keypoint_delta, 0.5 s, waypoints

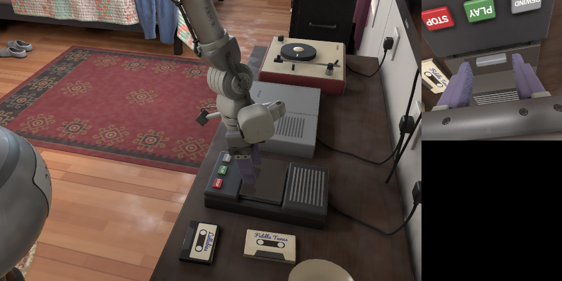R 86 569 650, 24 97 -7, 26 0 96, 56. Camera 645, -1 60 80, 100 1 0

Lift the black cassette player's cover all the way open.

R500500500505501520495501481
